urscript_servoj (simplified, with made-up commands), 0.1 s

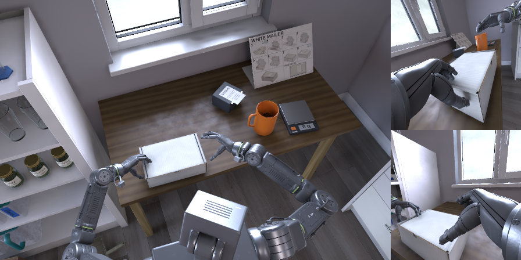R joints 25 56 -29 115 85 -24 24, 526 -141 182, 17 82 -55, 90 10 43, 81, tips 13 -11 103, 18 88 105, 3 89 105, -11 90 102, -24 88 86. L joints 37 42 -35 91 98 -53 -20, 551 129 93, -8 -57 -82, -72 60 -35, 59, tips 13 -2 105, 18 -76 105, 3 -70 105, -10 -79 102, -23 -78 91. Torso joints 638. Base. Camera -112 46 1261, 56 -12 -82, -26 -96 -3
right: servoj([0.4289, 0.9783, -0.5110, 2.0030, 1.4754, -0.4205, 0.4213])
right: rq_move(0)
right: set_thumb([0.013, -0.011, 0.103])
right: set_index([0.018, 0.088, 0.105])
right: set_middle([0.003, 0.089, 0.105])
right: set_ring([-0.011, 0.090, 0.102])
right: set_little([-0.024, 0.088, 0.086])
left: servoj([0.6410, 0.7279, -0.6088, 1.5826, 1.7069, -0.9336, -0.3577])
left: rq_move(69)
left: set_thumb([0.013, -0.002, 0.105])
left: set_index([0.018, -0.076, 0.105])
left: set_middle([0.003, -0.070, 0.105])
left: set_ring([-0.010, -0.079, 0.102])
left: set_little([-0.023, -0.078, 0.091])
set_torso([0.638])
set_base([0.000, 0.000, 0.0000])

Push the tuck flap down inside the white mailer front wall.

right: servoj([0.4297, 0.9777, -0.5113, 2.0024, 1.4751, -0.4211, 0.4215])
right: set_thumb([0.013, -0.011, 0.104])
right: set_ring([-0.010, 0.089, 0.102])
left: servoj([0.6415, 0.7272, -0.6115, 1.5800, 1.7064, -0.9374, -0.3550])
left: rq_move(63)
left: set_index([0.018, -0.077, 0.105])
left: set_middle([0.003, -0.075, 0.105])
left: set_ring([-0.010, -0.076, 0.102])
set_base([0.000, 0.000, -0.0002])
